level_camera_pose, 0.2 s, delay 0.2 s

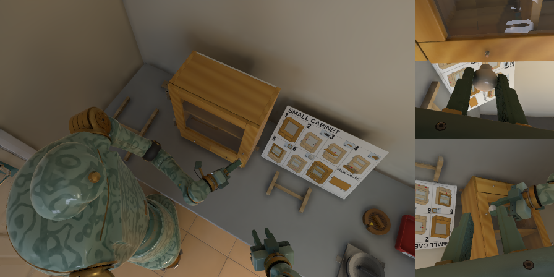R 162 852 61, -12 75 65, -99 -2 -15, 30. L 110 981 336, 78 14 60, 30 -94 -16, 28. Base. Camera 1181, -1 91 42, 100 1 0
R541713265488575565401498485030 L527745334578514560530406484028 B500500500

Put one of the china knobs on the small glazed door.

L528745335579514560530406483000
